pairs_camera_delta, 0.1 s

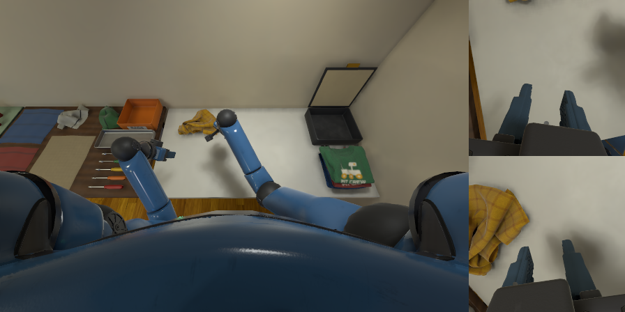R -57 -118 804, -13 8 99, 75 66 4, 37. L -295 -12 696, 15 4 99, 94 29 -16, 37. Base. Head 0 63. Camera 796, 0 -46 -89

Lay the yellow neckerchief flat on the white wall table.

R: position x=-11 y=-3 z=+16 rotation rx=-0.5 ry=-0.4 rz=+6.9 | L: position x=-5 y=+5 z=-2 rotation rx=+0.0 ry=+0.2 rz=+0.4 | base forward=+0 left=+0 turn_left=+0.0
